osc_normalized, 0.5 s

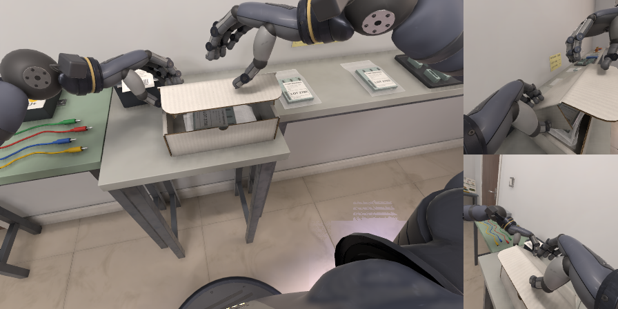R 444 -161 202, 19 50 -84, 86 32 39, 50, tips 15 14 124, 21 79 126, 4 79 125, -12 80 122, -28 82 109. L 536 -70 113, -18 -60 -78, -64 67 -38, 45, tips 15 -16 125, 21 -77 125, 4 -77 125, -13 -73 122, -28 -74 109. Base. Head -24 53. Camera 118 -29 423, 55 -24 -80, -40 -92 0

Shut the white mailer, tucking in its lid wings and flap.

[-0.022, 0.033, -0.236, 0.000, 0.000, 0.000, -0.06, 0.000, 0.000, 0.000, 0.000, 0.000, 0.000, 0.000, 0.000, 0.000, 0.000, 0.000, 0.000, 0.000, 0.000, 0.000, 0.072, 0.090, 0.049, 0.011, -0.001, -0.017, 0.10, 0.000, 0.000, 0.000, 0.000, 0.000, 0.000, 0.000, 0.000, 0.000, 0.000, 0.000, 0.000, 0.000, 0.000, 0.000, 0.000, 0.000, 0.000, 0.000, 0.000]
